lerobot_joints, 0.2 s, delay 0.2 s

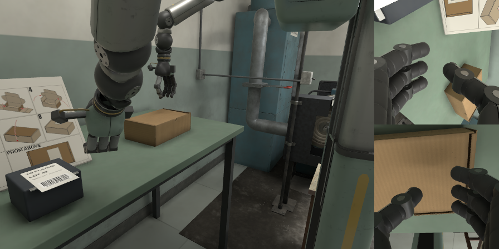R joints 97 27 -127 82 -57 11 -116, 586 -221 169, 0 0 -100, -14 -99 1, 33, tips 0 -26 145, 23 24 146, 0 25 147, -23 24 146. L joints 72 81 -125 116 9 -11 -118, 479 318 147, 64 -38 -67, 51 -44 74, 17, tips 0 16 144, 23 -17 146, 0 -18 146, -23 -17 146. Torso joints 887. Base. Camera 75 722 336, 37 -89 -28, -92 -39 2
{"right_j1.pos": 97.4, "right_j2.pos": 27.4, "right_j3.pos": -127.4, "right_j4.pos": 82.4, "right_j5.pos": -57.2, "right_j6.pos": 10.6, "right_j7.pos": -116.0, "right_grip.pos": 26, "right_thumb_x.pos": 0.0, "right_thumb_y.pos": -25.8, "right_thumb_z.pos": 144.5, "right_index_x.pos": 23.0, "right_index_y.pos": 24.3, "right_index_z.pos": 146.4, "right_middle_x.pos": 0.0, "right_middle_y.pos": 24.6, "right_middle_z.pos": 146.5, "right_ring_x.pos": -23.0, "right_ring_y.pos": 24.5, "right_ring_z.pos": 146.4, "left_j1.pos": 71.7, "left_j2.pos": 81.0, "left_j3.pos": -125.4, "left_j4.pos": 115.7, "left_j5.pos": 9.0, "left_j6.pos": -11.3, "left_j7.pos": -118.1, "left_grip.pos": 13, "left_thumb_x.pos": 0.0, "left_thumb_y.pos": 16.4, "left_thumb_z.pos": 143.8, "left_index_x.pos": 23.0, "left_index_y.pos": -16.8, "left_index_z.pos": 146.0, "left_middle_x.pos": 0.0, "left_middle_y.pos": -18.1, "left_middle_z.pos": 146.0, "left_ring_x.pos": -23.0, "left_ring_y.pos": -17.2, "left_ring_z.pos": 146.0, "t1.pos": 886.9, "forward.pos": 0.0, "left.pos": 0.0, "turn_left.pos": 0.0}

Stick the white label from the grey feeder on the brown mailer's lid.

{"right_j1.pos": 97.3, "right_j2.pos": 27.3, "right_j3.pos": -127.4, "right_j4.pos": 82.1, "right_j5.pos": -57.2, "right_j6.pos": 10.6, "right_j7.pos": -115.8, "right_grip.pos": 28, "right_thumb_x.pos": 0.0, "right_thumb_y.pos": -27.1, "right_thumb_z.pos": 144.2, "right_index_x.pos": 23.0, "right_index_y.pos": 25.4, "right_index_z.pos": 146.1, "right_middle_x.pos": 0.0, "right_middle_y.pos": 25.6, "right_middle_z.pos": 146.2, "right_ring_x.pos": -23.0, "right_ring_y.pos": 25.6, "right_ring_z.pos": 146.2, "left_j1.pos": 56.9, "left_j2.pos": 84.4, "left_j3.pos": -129.8, "left_j4.pos": 108.4, "left_j5.pos": 40.1, "left_j6.pos": -4.1, "left_j7.pos": -113.0, "left_grip.pos": 17, "left_thumb_x.pos": 0.0, "left_thumb_y.pos": 20.6, "left_thumb_z.pos": 144.7, "left_index_x.pos": 23.0, "left_index_y.pos": -18.6, "left_index_z.pos": 146.4, "left_middle_x.pos": 0.0, "left_middle_y.pos": -18.7, "left_middle_z.pos": 146.3, "left_ring_x.pos": -23.0, "left_ring_y.pos": -18.5, "left_ring_z.pos": 146.4, "t1.pos": 887.0, "forward.pos": -0.1, "left.pos": 0.2, "turn_left.pos": 0.0}
